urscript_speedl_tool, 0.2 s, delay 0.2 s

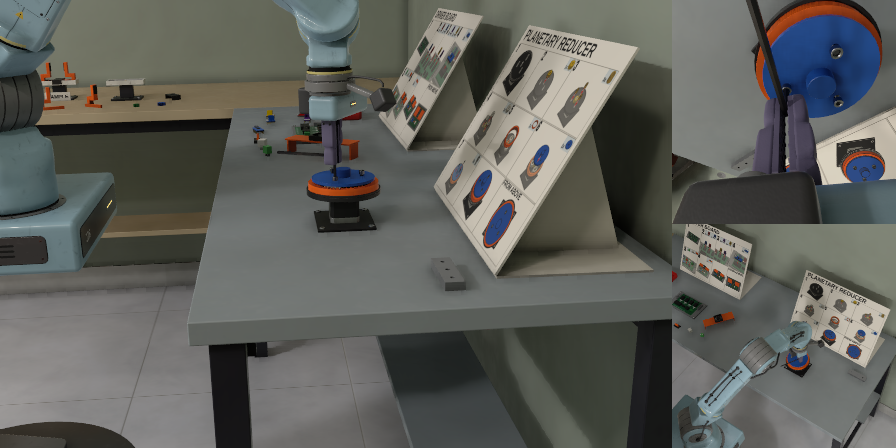R -10 243 1127, 1 100 0, 46 0 89, 3. Camera 349, -1 29 96, 100 2 0

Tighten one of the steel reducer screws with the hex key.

speedl(in_tool([0.000, 0.006, 0.000, 0.00, 0.03, 2.00]), a=5)
rq_move(255)
